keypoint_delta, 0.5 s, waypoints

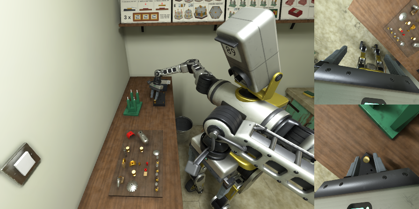R -46 722 1050, -23 94 -26, -76 -1 65, 38. L 129 430 221, 0 100 0, -47 0 88, 110. Base. Camera 809, -2 61 80, 100 3 0

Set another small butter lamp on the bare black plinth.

R419478374501500499501501499 L499500500 B500500500
